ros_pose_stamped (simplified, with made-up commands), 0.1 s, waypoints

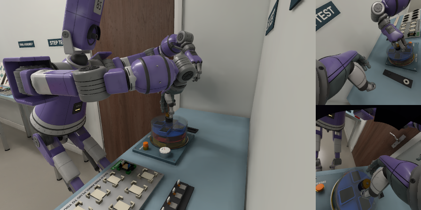R 514 86 936, -1 0 -100, -71 70 0, 59, tips 15 9 124, 24 83 125, 6 83 125, -10 41 66. L 539 315 1052, 0 0 -100, -77 64 0, 48, tips 15 -15 124, 24 -78 125, 6 -78 125, -10 -40 66. Base. Camera 803 -518 1193, -46 83 -31, 88 48 -2
right_pose: {position: {x: 0.5145, y: 0.0861, z: 0.9356}, orientation: {x: 0.387, y: -0.922, z: -0.001, w: 0.003}}
right_gripper: {position: 0.0590}
right_thumb: {thumb_x: 0.0146, thumb_y: 0.0093, thumb_z: 0.1239}
right_index: {index_x: 0.0238, index_y: 0.0834, index_z: 0.1253}
right_middle: {middle_x: 0.0063, middle_y: 0.0832, middle_z: 0.1253}
right_ring: {ring_x: -0.0102, ring_y: 0.0406, ring_z: 0.0660}
left_pose: {position: {x: 0.5391, y: 0.3155, z: 1.0522}, orientation: {x: 0.424, y: -0.906, z: 0.001, w: 0.001}}
left_gripper: {position: 0.0475}
left_thumb: {thumb_x: 0.0148, thumb_y: -0.0154, thumb_z: 0.1245}
left_index: {index_x: 0.0235, index_y: -0.0779, index_z: 0.1252}
left_middle: {middle_x: 0.0058, middle_y: -0.0780, middle_z: 0.1253}
left_ring: {ring_x: -0.0099, ring_y: -0.0401, ring_z: 0.0655}
base: {forward: 0.0000, left: 0.0000, turn_left: 0.000}

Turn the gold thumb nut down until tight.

right_pose: {position: {x: 0.5069, y: 0.0851, z: 0.9356}, orientation: {x: 0.384, y: -0.923, z: 0.000, w: 0.000}}
right_gripper: {position: 0.0585}
right_thumb: {thumb_x: 0.0149, thumb_y: 0.0100, thumb_z: 0.1239}
right_middle: {middle_x: 0.0062, middle_y: 0.0824, middle_z: 0.1251}
right_ring: {ring_x: -0.0101, ring_y: 0.0407, ring_z: 0.0651}
left_pose: {position: {x: 0.5392, y: 0.3151, z: 1.0521}, orientation: {x: 0.422, y: -0.907, z: -0.001, w: -0.001}}
left_gripper: {position: 0.0478}
left_thumb: {thumb_x: 0.0140, thumb_y: -0.0150, thumb_z: 0.1245}
left_index: {index_x: 0.0235, index_y: -0.0780, index_z: 0.1252}
left_middle: {middle_x: 0.0058, middle_y: -0.0781, middle_z: 0.1253}
left_ring: {ring_x: -0.0099, ring_y: -0.0399, ring_z: 0.0648}
base: {forward: 0.0002, left: -0.0002, turn_left: 0.000}
